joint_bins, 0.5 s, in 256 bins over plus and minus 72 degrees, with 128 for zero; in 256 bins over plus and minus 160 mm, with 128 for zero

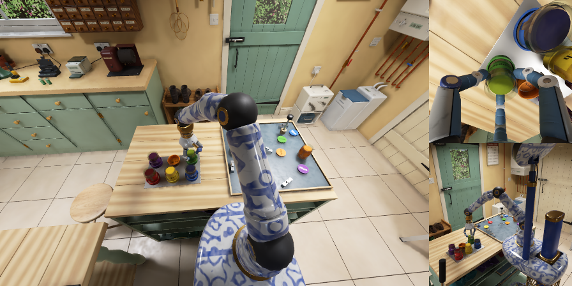R joints -13 41 21 92 -18 49 -57, 513 237 78, 1 1 -100, -13 99 1, 51, tips 0 -33 146, 30 17 146, -28 16 146. Torso joints 582. Base. Head -4 50. Camera 17 145 742, 64 -5 -77, -8 -100 0

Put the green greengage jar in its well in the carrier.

128 128 128 127 128 128 128 114 128 120 129 136 133 129 119 133 129 128 128 128 128 128 128
